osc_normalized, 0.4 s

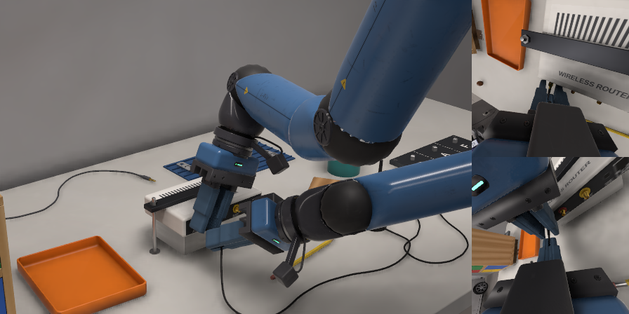R 511 158 60, 79 41 -45, 3 -77 -64, 2. L 545 153 71, -2 41 -91, 3 -91 -41, 18. Camera -246 748 611, 71 -59 -39, -63 -78 3

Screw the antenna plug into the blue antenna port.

[0.000, 0.001, 0.000, 0.000, 0.000, 0.000, 0.69, -0.002, 0.005, 0.001, 0.000, 0.000, 0.000, 0.50]
